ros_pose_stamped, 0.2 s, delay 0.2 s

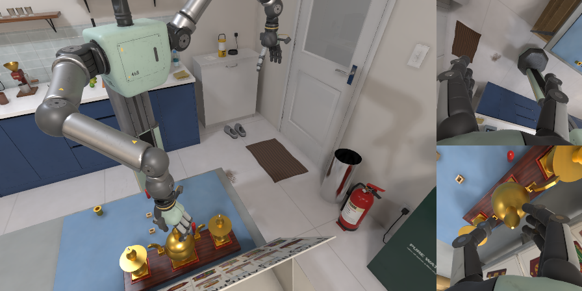R 626 -307 204, 1 1 -100, 88 48 1, 53, tips 0 -33 145, 23 30 146, 0 38 147, -23 31 147. L 456 472 517, 0 0 -100, 0 -100 0, 126, tips 0 76 145, 23 -74 147, 0 -74 147, -23 -74 147. Base. Camera 1035 -498 906, -54 56 -63, 74 68 -3
right_pose: {position: {x: 0.6261, y: -0.3065, z: 0.2040}, orientation: {x: 0.511, y: 0.860, z: 0.007, w: 0.002}}
right_gripper: {position: 0.0532}
right_thumb: {thumb_x: 0.0000, thumb_y: -0.0330, thumb_z: 0.1447}
right_index: {index_x: 0.0230, index_y: 0.0305, index_z: 0.1465}
right_middle: {middle_x: 0.0000, middle_y: 0.0379, middle_z: 0.1469}
right_ring: {ring_x: -0.0230, ring_y: 0.0311, ring_z: 0.1466}
left_pose: {position: {x: 0.4557, y: 0.4720, z: 0.5167}, orientation: {x: 1.000, y: 0.000, z: -0.001, w: 0.001}}
left_gripper: {position: 0.1261}
left_thumb: {thumb_x: 0.0000, thumb_y: 0.0757, thumb_z: 0.1449}
left_index: {index_x: 0.0230, index_y: -0.0741, index_z: 0.1465}
left_middle: {middle_x: 0.0000, middle_y: -0.0741, middle_z: 0.1465}
left_ring: {ring_x: -0.0230, ring_y: -0.0741, ring_z: 0.1465}
base: {forward: 0.0000, left: 0.0000, turn_left: 0.000}

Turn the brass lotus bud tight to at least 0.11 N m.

right_pose: {position: {x: 0.6293, y: -0.3098, z: 0.2055}, orientation: {x: 0.122, y: 0.992, z: 0.000, w: 0.000}}
right_gripper: {position: 0.0481}
right_thumb: {thumb_x: 0.0000, thumb_y: -0.0331, thumb_z: 0.1450}
right_index: {index_x: 0.0230, index_y: 0.0303, index_z: 0.1470}
right_middle: {middle_x: 0.0000, middle_y: 0.0332, middle_z: 0.1469}
right_ring: {ring_x: -0.0230, ring_y: 0.0309, ring_z: 0.1467}
left_pose: {position: {x: 0.4556, y: 0.4718, z: 0.5168}, orientation: {x: 1.000, y: 0.000, z: -0.001, w: 0.000}}
